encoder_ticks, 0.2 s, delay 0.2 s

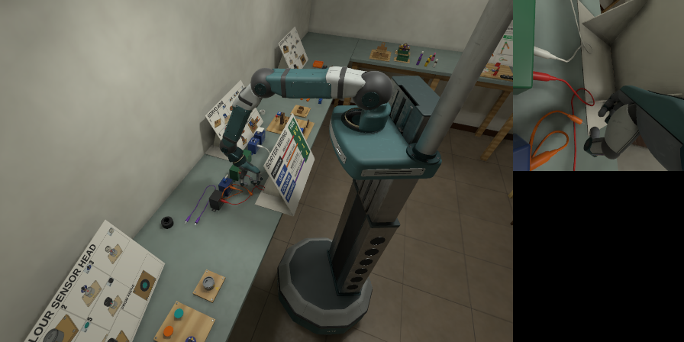R joints 22 89 70 56 138, 434 -137 65, 6 41 -91, -97 -19 -15, 14, tips 17 27 106, 18 67 108, 6 44 74. Torso joints 943. Base. Camera 430 766 1043, -2 -72 -70, -100 3 0
2296,3061,2841,2688,3621,14,17,27,106,18,67,108,6,44,74,943,0,0,2048

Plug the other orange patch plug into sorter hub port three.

2289,3073,2820,2714,3643,14,17,27,106,18,67,108,6,44,74,943,0,0,2048
